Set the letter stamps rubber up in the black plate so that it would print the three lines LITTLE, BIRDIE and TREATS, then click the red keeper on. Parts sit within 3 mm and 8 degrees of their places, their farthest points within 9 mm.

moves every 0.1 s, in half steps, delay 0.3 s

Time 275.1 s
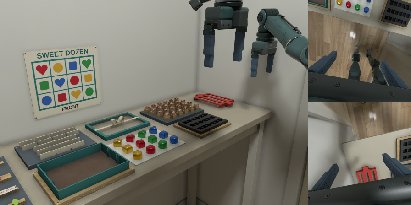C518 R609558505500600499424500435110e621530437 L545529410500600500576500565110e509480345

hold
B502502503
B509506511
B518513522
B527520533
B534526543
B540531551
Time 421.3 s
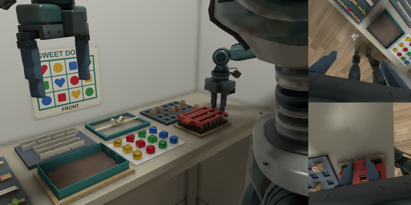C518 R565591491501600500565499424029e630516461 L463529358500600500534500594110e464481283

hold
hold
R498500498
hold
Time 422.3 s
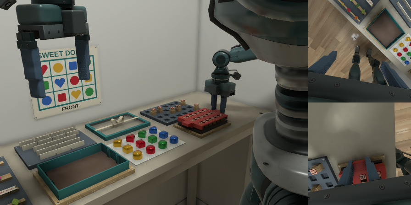C518 R565593491501600500565499424029e630516461 L463529358500600500534500594110e464481283

R500502500
hold
R500502500
hold
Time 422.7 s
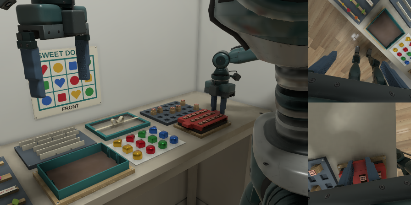C518 R565594491501600500565499424029e629517461 L463529358500600500534500594110e464481283

hold
R500502500500500500515
hold
R500502500
hold
R500494500
R500484500
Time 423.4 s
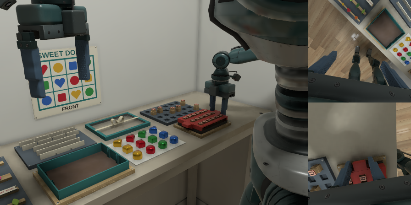C518 R565594491501600500565499424041e629517461 L463529358500600500534500594110e464481283

R498474498
R494472495
R480478482500500500482
R457490462
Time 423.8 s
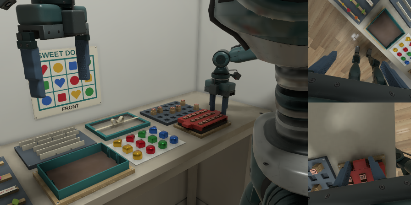C518 R565592491501600500565499424044e630516461 L463529358500600500534500594110e464481283

R439496446e468528515
R429498439e458536518
R437498448e458532516
R457500466
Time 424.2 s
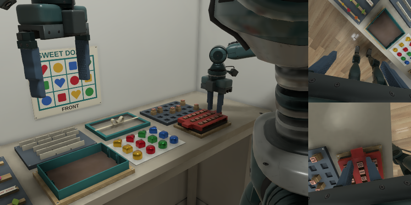C518 R559589485501600500565499424028e629516463 L463529358500600500534500594110e464481283

R480504482
R493512491
R498516498
R500516500
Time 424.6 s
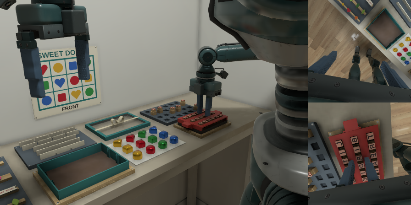C518 R547589476501600500565499424026e621522466 L463529358500600500534500594110e464480283

R502514500
R502516500
R502522500
R502526500
